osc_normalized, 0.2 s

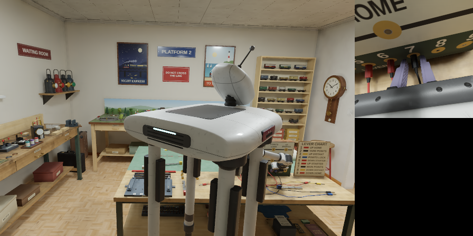R 987 -44 58, 54 45 -71, 65 -76 1, 26. Base. Camera -677 -381 766, 76 61 -20, 63 -78 3

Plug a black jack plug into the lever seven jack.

[-0.003, -0.002, 0.004, 0.000, 0.000, 0.000, 0.53, -0.002, 0.000, -0.001]
